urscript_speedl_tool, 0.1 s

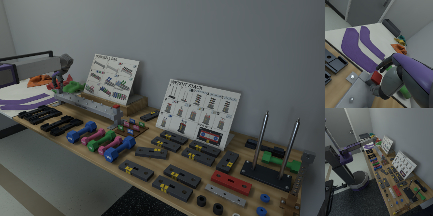R -727 501 1441, 0 100 0, -87 0 49, 45, tips 15 18 122, 24 77 123, 7 78 122, -8 31 76, -17 31 66. Base. Camera 630, 1 41 91, 100 -2 0

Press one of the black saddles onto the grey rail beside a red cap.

speedl(in_tool([0.090, 0.007, -0.039, 0.01, -0.04, 0.04]), a=5)
rq_move(123)
set_thumb([0.000, 0.000, 0.000])
set_index([0.000, 0.000, 0.000])
set_middle([0.000, 0.000, 0.000])
set_ring([0.000, 0.000, 0.000])
set_little([0.001, 0.001, 0.018])
set_base([0.000, 0.000, 0.00])
